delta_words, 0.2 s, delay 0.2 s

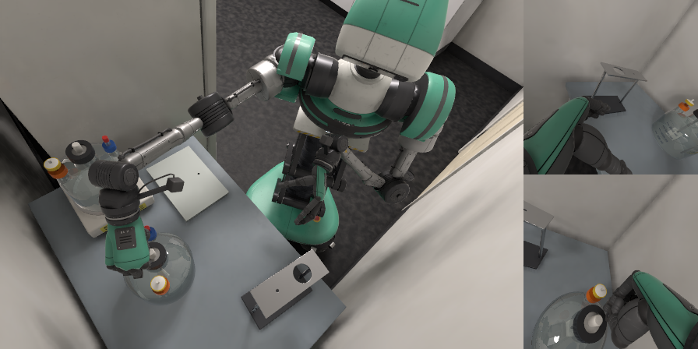R -164 664 165, 0 100 0, 22 0 -98, 0, tips 21 44 80, 18 48 125, 6 43 74, -10 40 66, -22 38 59. L 181 742 364, -82 48 -32, -40 -9 91, 96, tips 15 12 123, 21 -106 124, 4 -106 125, -13 -107 122, -28 -104 102. Base. Camera 893, 11 85 52, 99 -13 0

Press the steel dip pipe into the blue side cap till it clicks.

R left 10 up 26 away 40t501500500i500499500m500500501r500500501l500500500 L right 0 B500500500
